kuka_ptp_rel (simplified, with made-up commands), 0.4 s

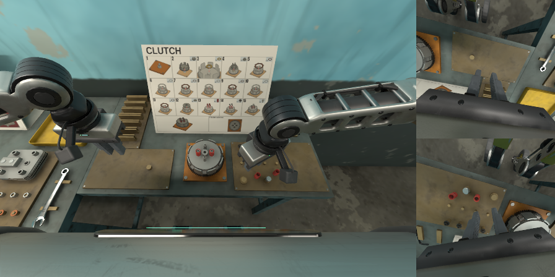R joints 80 44 -104 133 70 -79 63, 287 -132 77, 0 0 -100, -47 88 0, 28. L joints 62 70 -70 135 79 -92 62, 305 250 133, 0 0 -100, 1 100 0, 22. Torso joints 443. Base. Head 0 57. Camera 110 0 493, 54 0 -84, 0 -100 0

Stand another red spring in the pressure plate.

R: PTP_REL {A1 -1.08, A2 5.95, A3 -1.88, A4 2.28, A5 -2.53, A6 1.34, A7 -3.63}
L: PTP_REL {A1 -0.02, A2 0.04, A3 -0.01, A4 -0.03, A5 0.00, A6 0.05, A7 -0.06}
